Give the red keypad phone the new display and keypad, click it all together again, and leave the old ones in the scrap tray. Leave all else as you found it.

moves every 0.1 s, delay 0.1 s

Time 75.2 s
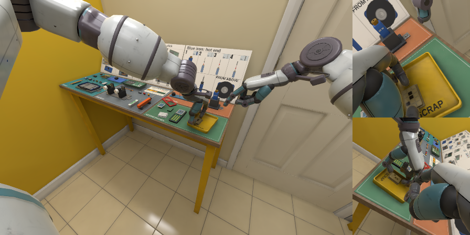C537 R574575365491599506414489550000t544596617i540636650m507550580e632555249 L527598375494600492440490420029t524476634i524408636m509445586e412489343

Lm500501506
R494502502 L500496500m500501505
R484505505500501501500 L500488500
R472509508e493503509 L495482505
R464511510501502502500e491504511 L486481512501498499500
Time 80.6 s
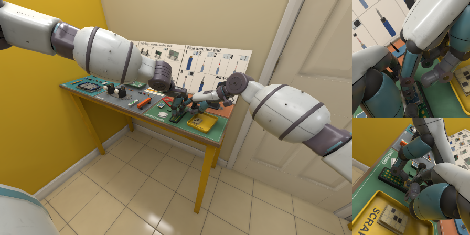C537 R527599385484598511420481556000t544596617i540636649m507550580e611568269 L507598392500600501450501413020t524470633i525414635m509446589e391498338

R500504500 L500500499m500500497
R500506500 L500499499m500500497
R500508500i500496502 L500497500
R500509500 L501495500t500498499
R500510500 L501493500
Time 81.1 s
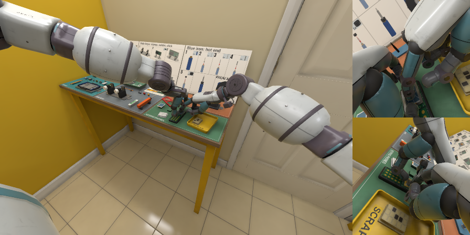C537 R527600385482598512420479556000t544596617i540638649m507550580e611570269 L507597392501600501450501413019t524470633i526415635m509446586e391498338

Ri499495502 L500495500
R499509501i499494503 L500497501
hold
Ri500493503 L500500502
Ri500492503
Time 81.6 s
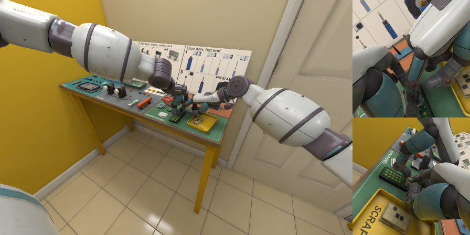C537 R527601385481597513420477556000t544596617i540638649m507550580e611571269 L507595392500600501450501413019t524470633i526415635m509446586e391497338

hold
Ri499492503 L500501501
Ri499492503
Ri499491503
L500502502
hold
Ri499491503
hold
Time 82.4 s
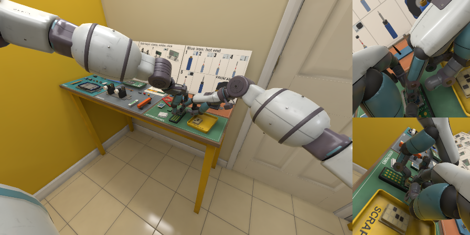C537 R527600385481597513420477556000t544596617i540637649m507550580e611571269 L507596393500600501450501413019t524470633i526415635m509446586e391498338

hold
Ri499491504
Ri500490504
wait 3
Ri499490503
hold
Ri499490503
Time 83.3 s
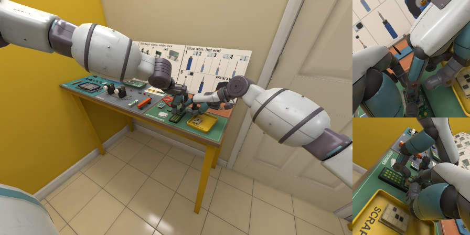C537 R527600385481597513420477556000t544596617i540637649m507550580e611571269 L507596393500600501450501413019t524470633i526415635m509446586e391498338

hold
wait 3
Ri499489503
hold
hold
Ri499489504
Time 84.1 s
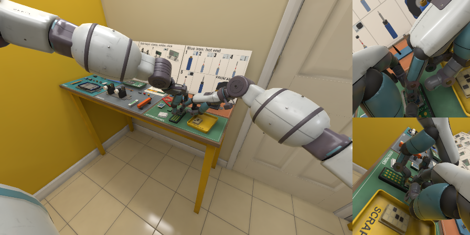C537 R527600385481597513420477556000t544596617i540636649m507550580e611571269 L507596392500600501450501413019t524470633i526415635m509446586e391498338

R501508500
R501501500
R501492500
R506482496e505481501
R514474491e512479495 L500499500
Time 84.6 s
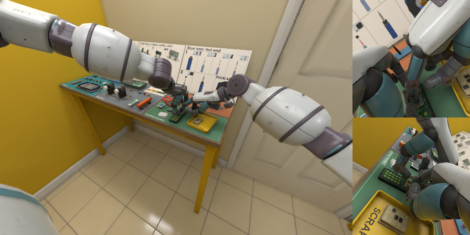C537 R527598385482598512420479556000t544596617i540631651m507550580e612568269 L507596392500600501450501413019t525470633i526415635m509446586e391497338

R528471482i500495502e521483485 L502492501
R538475475i500504499e528489476 L506485503500499500500
R546479474499499499500i501509497e529491472 L517485511500496500500
R550482475498498499500e526492473 L528491518500492500500
R553484479498497498500i500505498e522491476 L535499522500490500500
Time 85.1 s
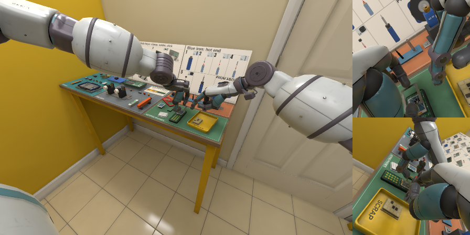C537 R544586375485598511419481556000t544596617i540633651m507550580e625562258 L512591395501600501453501411019t524470633i526415635m509446586e399493340

R554486481498496497500i500502499e520490477 L535507522500490500500
R552486482497496497500e517489480 L524516516501492500500
R548486482497496497500e514489483 L512522508501495500500
R542488484498496497500e512491485 L503522502
R537489486498497498500e510491487 L500518501
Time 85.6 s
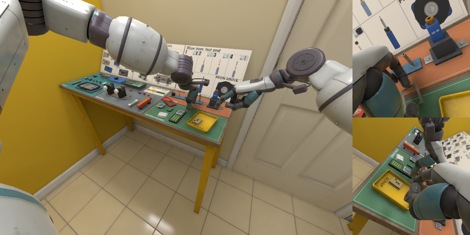C537 R569579364489599507415487551000t544596617i540636650m507550580e633557247 L524598403500600500466500406019t524470633i526415635m509446586e415492346

R531492489498498498500 L500511500
R525493491
R514496495 L500502500
R506499498
hold
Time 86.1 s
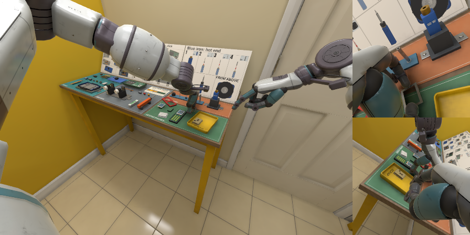C537 R582576360491599506413489549000t544596617i540636650m507550580e636556243 L524601403501600501466501406019t524470633i526415635m509446586e416494347

hold
Lt500498500m500500499
Lt500499500i500501500m500500499
Lt500501500i500499500m500500501
Lm500500501
Lt500502500i500499500
Li500498500
Lt500504500i499496500
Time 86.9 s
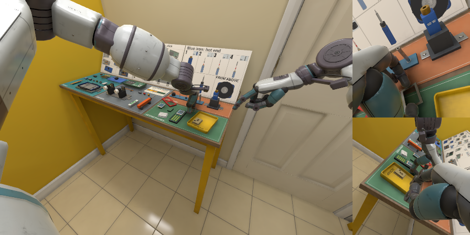C537 R582576360491599505414489549000t544596617i540636650m507550580e636556243 L524601403501600501466501406021t524471633i526414635m509446586e416494347

Lt500505500i499495500
hold
Lt500501500m500500502
L500499500
L500493500m500500502
L500485500m500500503
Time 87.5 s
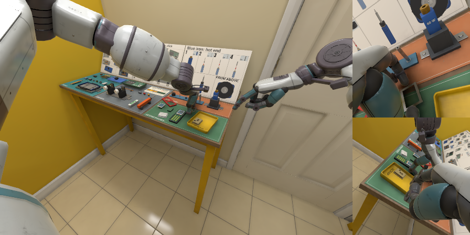C537 R582576359491599505414489549000t544596617i540636650m507550580e636556243 L524601403501600501466501406027t524475633i525409635m509446588e416493346

L497478498500501500500t500500501m500500504
L492476494500503500500
L483480489500506500500m500500502
L474489483500508500500m500500502
L470497481499509500500
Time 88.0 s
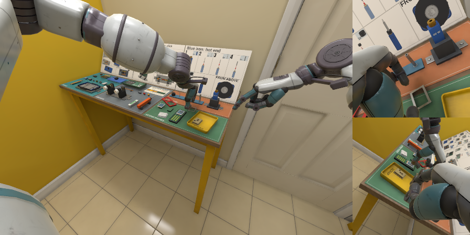C537 R582576360491599505414489549000t544596617i540636650m507550580e636556243 L518591399501600502459502409027t524475634i525409635m509446592e404491341

L471502482499508500500
L478507486499506501500
L484511490500504501500
L492513495
L497513498
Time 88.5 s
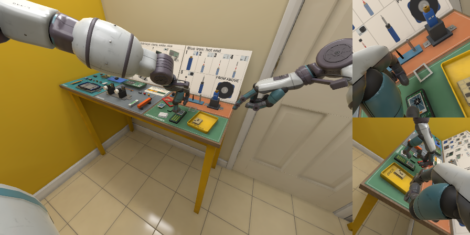C537 R582576360491599505414489549000t544596617i540636650m507550580e636556243 L507594393500600502450502413027t524475634i525409635m509446593e391497337

L500509499499500500500
L500504500
hold
hold
hold
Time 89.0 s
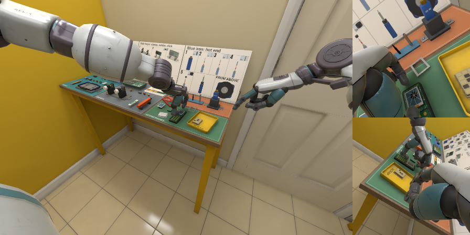C537 R582576359491599505414489549000t544596617i540636650m507550580e636556243 L507597392500600501450501413027t524475634i525409635m509446593e391497338

hold
hold
L500499499
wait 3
L500502500
L500503500
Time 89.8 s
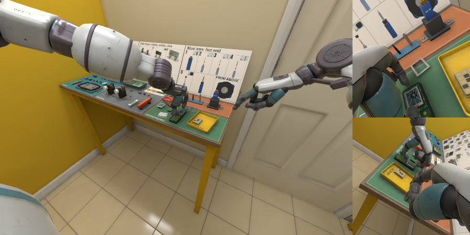C537 R582576360491599505414489549000t544596617i540636650m507550580e636556243 L507596392500600501450501413027t524475634i525409635m509446593e391497338

L500505500
L500506501
L500505501
L500504500
hold
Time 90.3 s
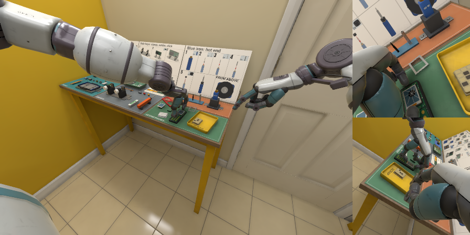C537 R582576359491599505414489549000t544596617i540636650m507550580e636556243 L507599392500600501450501413027t524475633i525409635m509446593e392498338

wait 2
Lt500498500i500501500
Lt500495500i500504500
hold
Lt500496500i500504500
Li500504500
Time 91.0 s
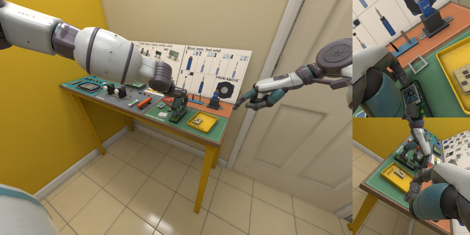C537 R582576360491599505414489549000t544596617i540636650m507550580e636556243 L507599392500600501450501413021t524470633i525413635m509446593e392498339

Li500504500
Lt500498500i500500501
Lt500501500i500501500
Lt500499499i500502499m500500497
Lt501499499i501503499m500501496
L500500500t501497499i501504499m500501496
L500494500m500500496
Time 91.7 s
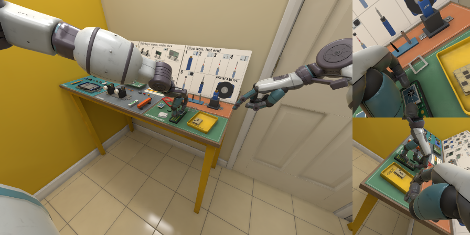C537 R582576359491599505414489549000t544596617i540636650m507550580e636556243 L507599392500600501450501413018t524469633i526415635m509447589e392498338

L501487499m500500496
L507480495499501500500m500500496
L514479489498502501500m500500496
L526485480497503502500e521483503
L536492472496504503500m500499497e532481507
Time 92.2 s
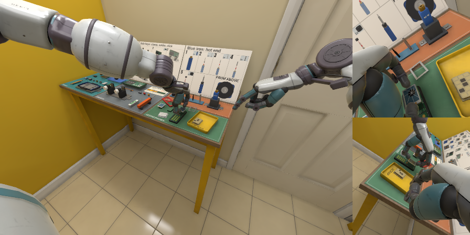C537 R582576360491599505413490549000t544596617i540636650m507550580e636556243 L513591388499600498448498414018t525469633i526415635m509446583e395493338

L542498468494506504500e543481510
L542500468494506505500
L539502470494505504500
L534504473495504503500
L524511481496503502500
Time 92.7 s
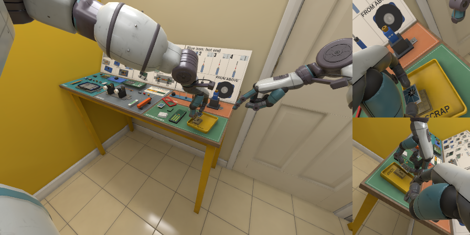C537 R582576359491599505414489549000t544596617i540636650m507550580e636555243 L532591371491599489442486420018t525469633i526415635m509446581e417484342

L515517488e515512511
L506520495499501500500e502523513
L501517499e498521510
L499510500e498510504
L500503500
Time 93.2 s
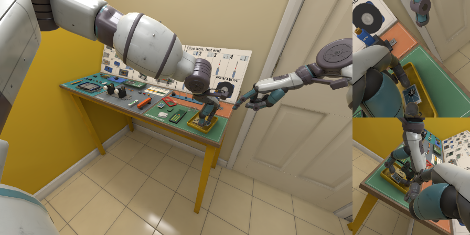C537 R582576359491599505414490549000t544596617i540636650m507550580e636555243 L536599368490599488440484422018t525469633i526415635m509446581e421490346

hold
hold
Lt499498499i500503499m500499499
Lt500499500i500501500m500499500
Lt500501500i500499500m500501500
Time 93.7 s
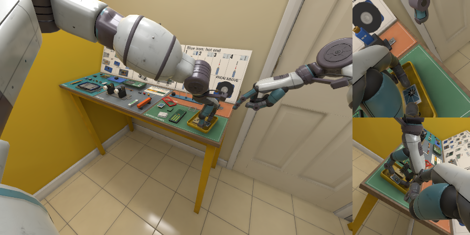C537 R582575359491599505414489549000t544596617i540636650m507550580e636555243 L536599368490599488440484422019t524469633i526415635m509445581e421490346

Lm500501501
Lt500502500i500498500
Lt500504500i499496500m500500505
Lt500504500i499495500m500500507
Lt500503500m500500508
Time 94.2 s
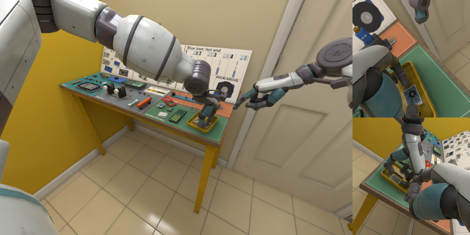C537 R582575359491599505414489549000t544596617i540636650m507550580e636555243 L536599368490599488440484422023t524472633i525412635m509446584e421490346

Lm500500506
hold
L500499500m500500502
L500492500
L499484501
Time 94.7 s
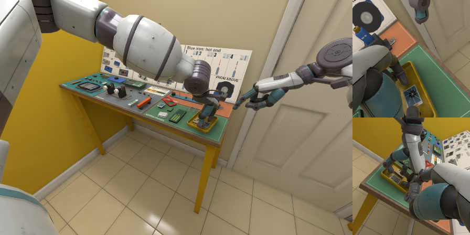C537 R582575359491599505414489549000t544596617i540636650m507550580e636555243 L536598368490599488440484422026t524474633i525409635m509446592e421489346

L491479506500499499500
L482481513501499499500
L471488521502498499500
L463495527502498499500
L458499531502497498500
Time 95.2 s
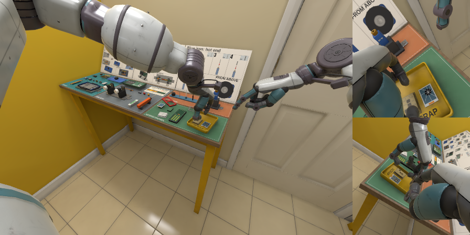C537 R582575359491599506414489549000t544596617i540636650m507550580e636555243 L527590375492599490442487420026t524474633i525409635m509446592e407490342

L457500532503497498500
L457500531503497498500
L457500531504497498500e460525489
L457501531504496498500
L457501531504496498500
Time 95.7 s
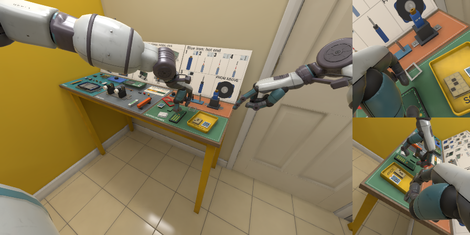C537 R582575359491599506414489549000t544596617i540636650m507550580e636555243 L504590393497600495446494416026t524474633i525409635m509446592e386502336

L459500530503497499500
L462500528503498499500
L467501525502498499500
L471503522502498499500
L477507517
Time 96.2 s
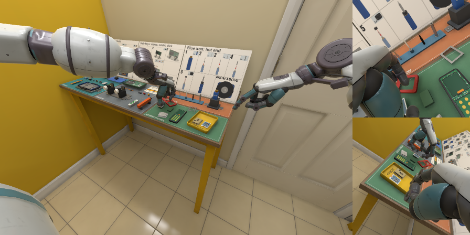C537 R582575359491599505414489549000t544596617i540636650m507550580e636555243 L485591407500600499450499414026t524474633i525409635m509446592e372512330

L482511513501499500500
L490513507
L496512503
L500508500
hold
